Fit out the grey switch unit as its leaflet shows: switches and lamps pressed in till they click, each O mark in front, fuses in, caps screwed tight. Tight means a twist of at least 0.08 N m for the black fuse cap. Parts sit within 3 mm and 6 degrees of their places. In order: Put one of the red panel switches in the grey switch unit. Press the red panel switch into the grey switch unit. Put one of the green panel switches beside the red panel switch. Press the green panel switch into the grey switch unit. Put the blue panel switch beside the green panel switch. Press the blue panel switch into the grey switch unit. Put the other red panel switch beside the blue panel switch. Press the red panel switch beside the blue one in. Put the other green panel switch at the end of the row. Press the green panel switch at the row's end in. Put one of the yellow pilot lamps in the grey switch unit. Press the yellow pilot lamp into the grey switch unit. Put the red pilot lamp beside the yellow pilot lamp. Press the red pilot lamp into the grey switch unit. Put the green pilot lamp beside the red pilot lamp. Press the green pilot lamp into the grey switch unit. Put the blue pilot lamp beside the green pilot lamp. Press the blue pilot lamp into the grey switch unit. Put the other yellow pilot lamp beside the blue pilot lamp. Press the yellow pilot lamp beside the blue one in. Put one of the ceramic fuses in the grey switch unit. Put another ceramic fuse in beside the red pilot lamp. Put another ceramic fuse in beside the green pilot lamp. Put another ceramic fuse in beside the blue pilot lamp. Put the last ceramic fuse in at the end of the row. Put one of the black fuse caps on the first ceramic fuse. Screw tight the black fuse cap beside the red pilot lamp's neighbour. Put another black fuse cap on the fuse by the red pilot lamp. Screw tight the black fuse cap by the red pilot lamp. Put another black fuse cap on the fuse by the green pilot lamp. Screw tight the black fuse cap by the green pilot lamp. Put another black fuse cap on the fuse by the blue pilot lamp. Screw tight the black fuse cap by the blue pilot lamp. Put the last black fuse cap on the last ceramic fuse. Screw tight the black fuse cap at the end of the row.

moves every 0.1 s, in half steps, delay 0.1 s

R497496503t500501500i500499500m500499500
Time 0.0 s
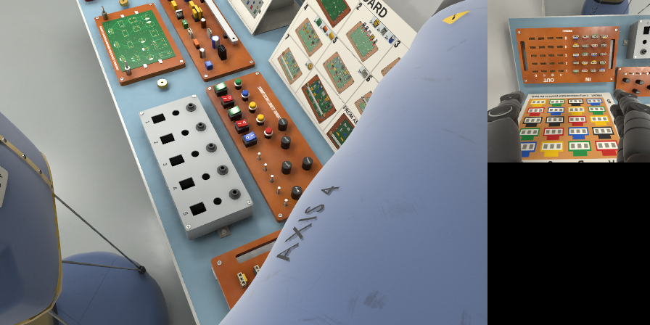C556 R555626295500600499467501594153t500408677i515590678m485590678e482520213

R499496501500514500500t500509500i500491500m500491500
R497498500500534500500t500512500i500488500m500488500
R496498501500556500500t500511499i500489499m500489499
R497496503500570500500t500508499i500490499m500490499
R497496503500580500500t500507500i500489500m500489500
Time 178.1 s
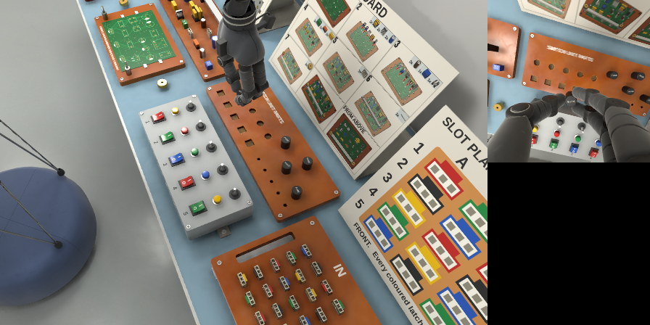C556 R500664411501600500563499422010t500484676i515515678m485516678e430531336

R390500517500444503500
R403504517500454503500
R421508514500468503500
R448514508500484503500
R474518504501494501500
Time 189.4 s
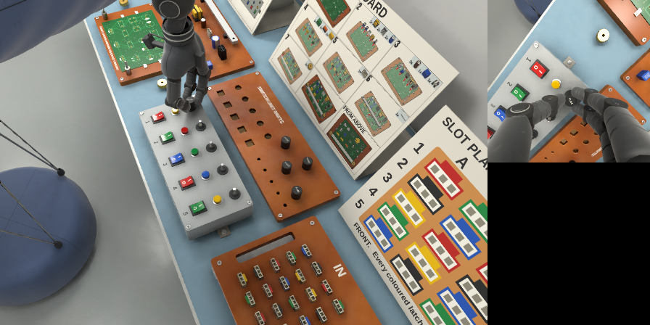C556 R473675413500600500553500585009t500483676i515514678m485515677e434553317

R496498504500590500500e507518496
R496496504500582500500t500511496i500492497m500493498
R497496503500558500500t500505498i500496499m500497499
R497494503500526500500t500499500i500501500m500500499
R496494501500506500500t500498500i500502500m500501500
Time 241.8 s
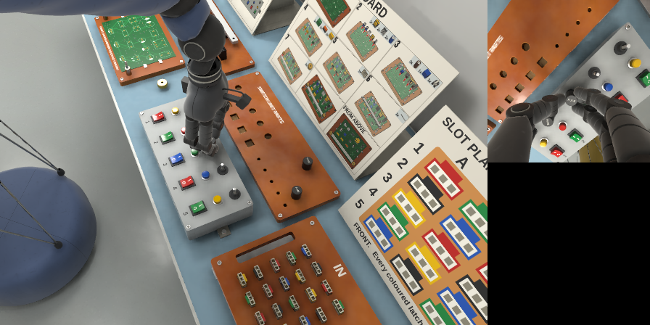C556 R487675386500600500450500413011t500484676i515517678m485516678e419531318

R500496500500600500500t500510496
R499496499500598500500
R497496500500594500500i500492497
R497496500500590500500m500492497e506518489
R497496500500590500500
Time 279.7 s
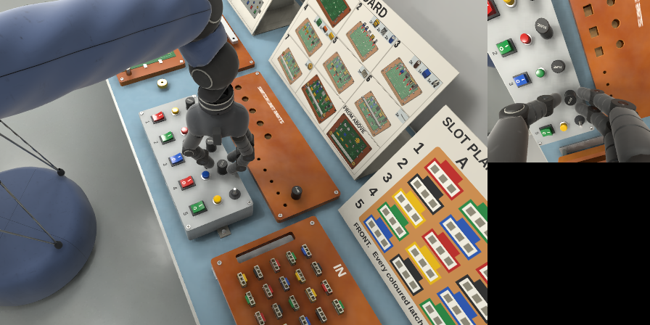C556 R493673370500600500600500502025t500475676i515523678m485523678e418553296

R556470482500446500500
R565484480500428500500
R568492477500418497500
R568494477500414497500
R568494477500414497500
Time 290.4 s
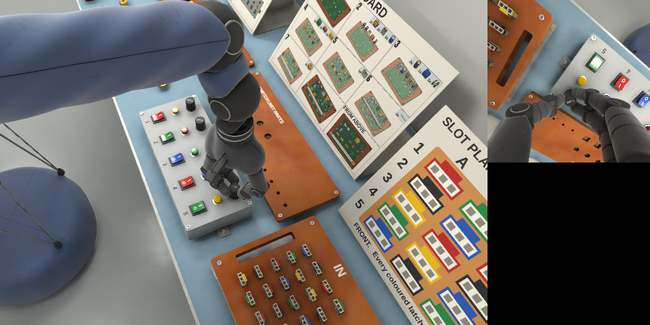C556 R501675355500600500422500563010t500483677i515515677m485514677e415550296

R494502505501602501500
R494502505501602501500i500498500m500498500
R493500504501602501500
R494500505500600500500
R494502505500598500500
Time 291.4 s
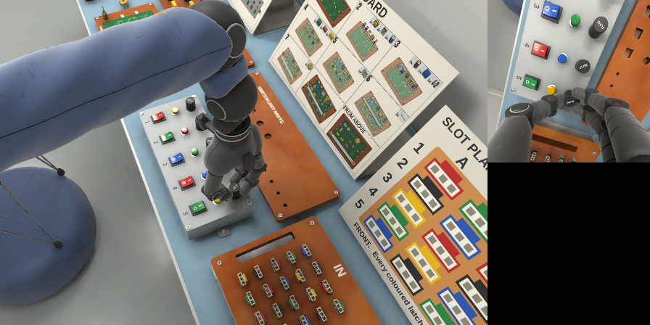C556 R500675355501600500581500559010t500482677i515514677m485514678e416565288

R497502505501588501500e502484509
R497500505500572500500t500506497m500498499e499456523
R497498505500542500500t500501500i500499500m500499500e499458523
Rt500499500i500501500m500501500e499476514
R498498504t500497500i500502500m500502500
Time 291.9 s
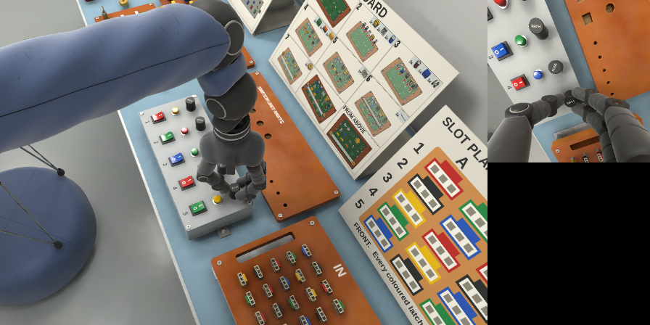C556 R499675356500600499600500494011t500482676i515515678m485516678e416558291

Rt500496500i500504500m500503500
Rt500496500i500505500m500505500
R496496501t500495500i500506500m500506500
R496496501500502500500t500497500
R497496500t500499500
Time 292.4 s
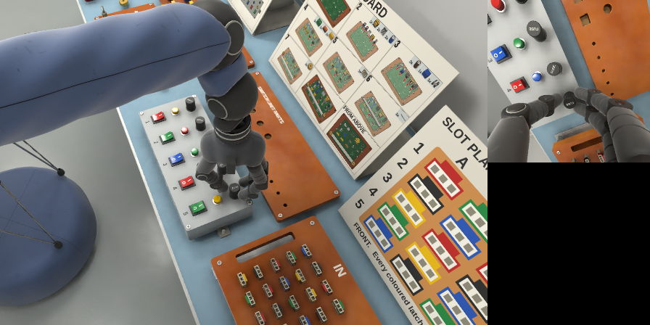C556 R499676356500600500600500493021t500477677i515520678m485521678e416557292

R497494500500480500500m500501500
R494490500500448500500
R494490500501424499500
R497494500501410499500
R499498496499402499500
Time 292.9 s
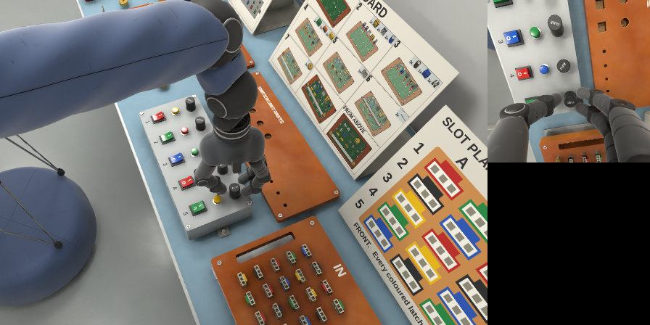C556 R499675356500600500597500525025t500476677i515522678m485523678e415554293

R500498497499400499500e501468523
R499496499501402499500
R499494499501402499500
R499496499500402497500
R501496501499400499500e504466531
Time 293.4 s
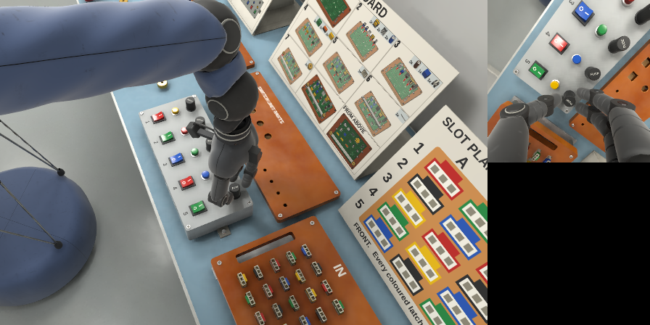C556 R499675355500600500540500592025t500476677i515522678m485523678e414546298

R501496501500400500500
R501494501500398500500
R500496500500396497500
R499496501500396497500e502466536
R499496501501398499500
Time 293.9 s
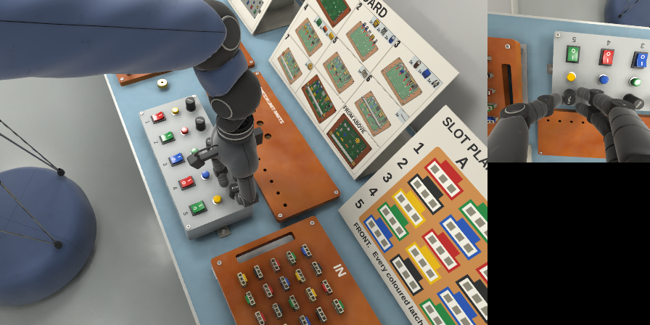C556 R500675355500600500441500581025t500476677i515522678m485523678e413533308

R500496503500398500500
R500496503501398499500
R498494504500396497500
R496496501500396497500e503468546
R496496504501398499500
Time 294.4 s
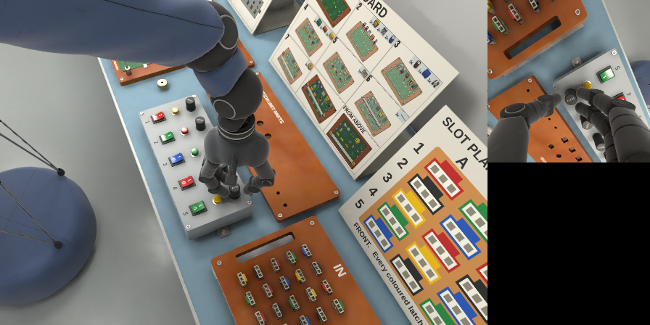C556 R501675356500600500400500498025t500476677i515522678m485523678e413524320

R496496504500396500500
R497496503500394497500
R497494503501394499500t500502500i500499500m500499500
R494496502500402500500t500505500i500496500m500495500e508498512
R496500501500416500500t500505500e507530462
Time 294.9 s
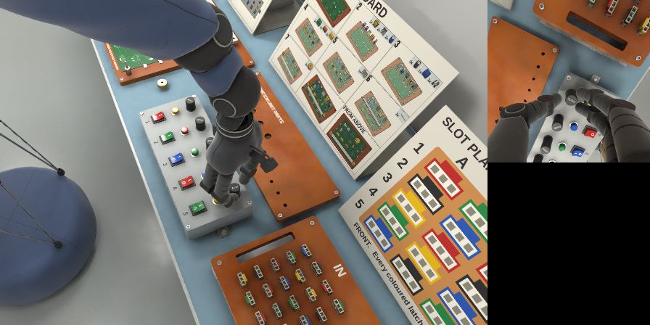C556 R500675357500600500438500422024t500476677i515522678m485523678e413517330

R497502500501444499500t500505500i500496500m500495500e506542444
R496502498t500505500i500501500m500495500e505534458
R497496503500518500500t500505500m500495500e509526471
R498496504500554500500t500501500i500500501m500499500
R500496500500580500500t500504498i500495499m500496498
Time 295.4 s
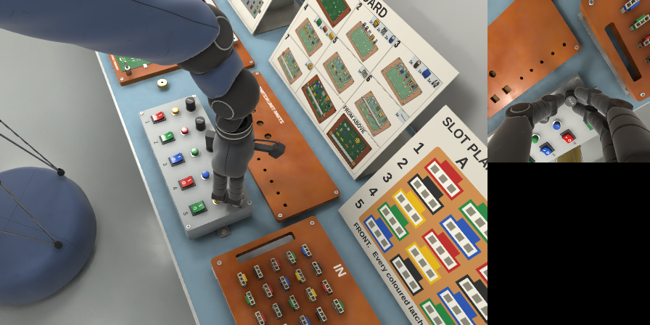C556 R500675357500600501469501405013t500483677i515520678m485517679e413523321

R499498499499594501500t500508496i500491498m500492497
R499498499499602501500t500511495i500491497m500492497
R499498499499604501500
R496496498500604500500t500511495i500492497m500493497
R496496498500602500500
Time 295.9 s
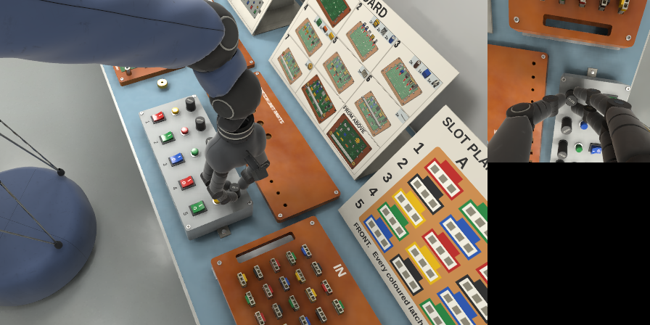C556 R501675356500600500405500469009t500484676i515517678m485515677e414534308

R496496498500602500500t500511496m500494498
R494496500500604503500
R494498500500604503500
R493498501499598501500
R493496501500592500500e506522489
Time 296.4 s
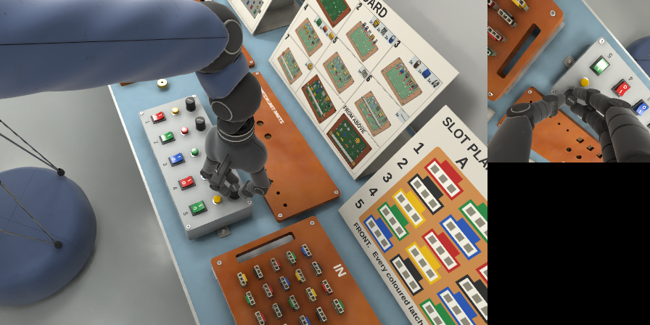C556 R501675355500600500420500560009t500484676i515517677m485514677e414544299

R494498502501588501500
R493498504501590501500e508524491
R493498504500594503500e508530485
R493498504499596501500
R491498505500598500500
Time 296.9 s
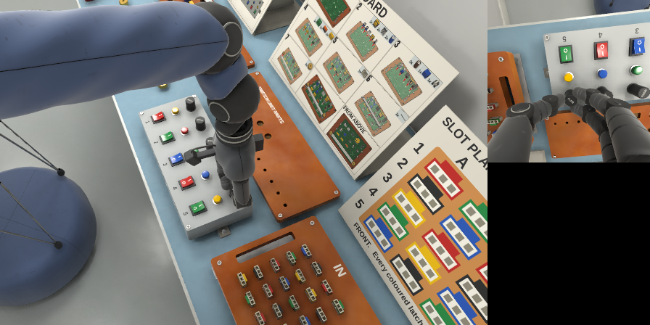C556 R500675355500600500484500599009t500483677i515516677m485514677e414548297

R493498507501598501500
R493498507501598501500
R494498508501598501500
R494498508500598500500
R494498508500598500500
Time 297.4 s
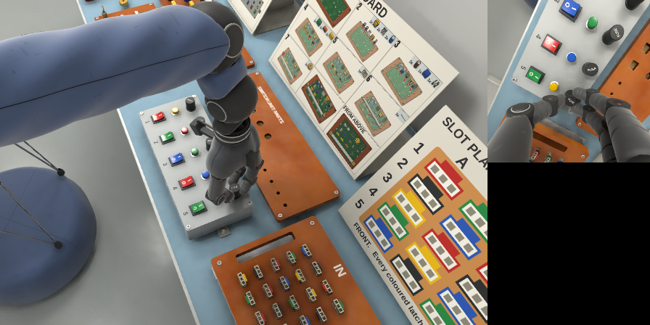C556 R499675355500600500568500573009t500484677i515516677m485514677e415557291

R495498510501596501500e506516498
R497498508501590501500e504490510
R497496508500574500500t500509497i500496499m500496499e504488510
R498496507500542500500t500502499i500499500m500499500e504502502
R500494506t500499500i500501500m500501500
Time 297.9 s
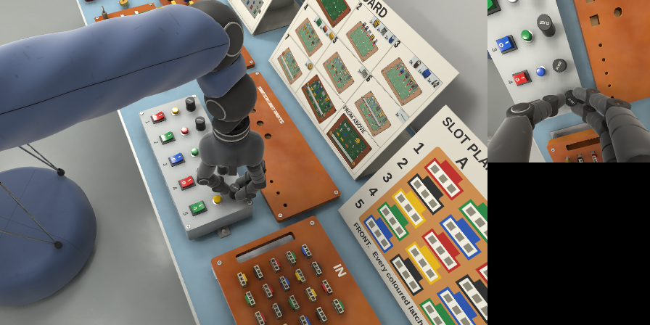C556 R499675355500600500600500499009t500484676i515516678m485515678e416558291

Rt500497500i500502500m500502500
Rt500497500i500503500m500503500
Rt500495500i500504500m500504500
Rt500494500i500504500m500506500
Rm500506500
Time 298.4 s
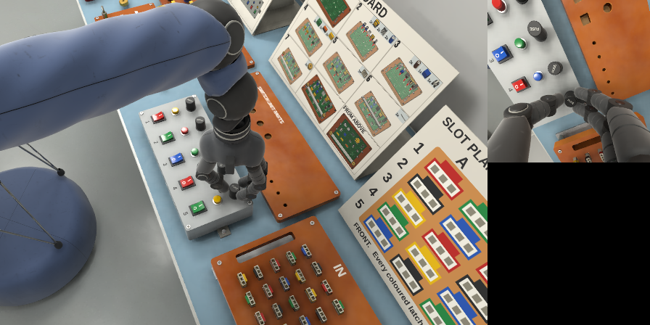C556 R499675356500600500600500492017t500480677i515520678m485518678e416558291

Rt500498500m500506500
R496496501500494500500i500501500m500502500
R497496500500468500500m500499500
R497496500500440497500
R499494499500418497500
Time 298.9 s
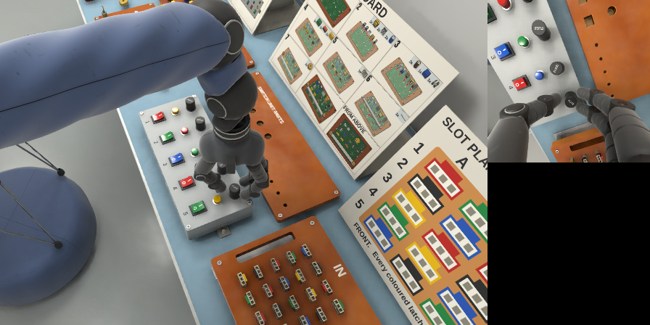C556 R499675356500600500600500503026t500476677i515523678m485524678e416557292

R497494497500406500500
R499496496500402500500
R499498499501402499500
R499498499500400497500
R499496499499402499500
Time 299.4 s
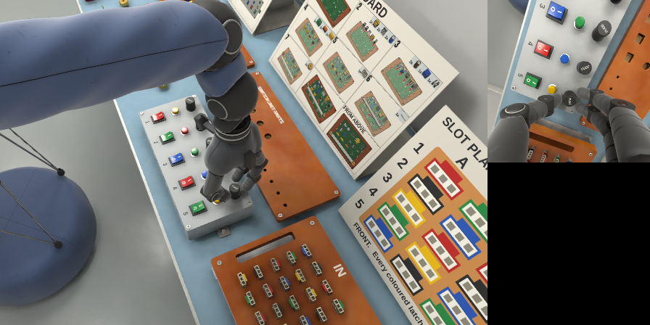C556 R499675355500600500565500576024t500476677i515523678m485523678e414551295

R500494500499402499500
R500496500501402499500e503468527
R501496501501400499500
R500494500500398500500
R500496500499398499500
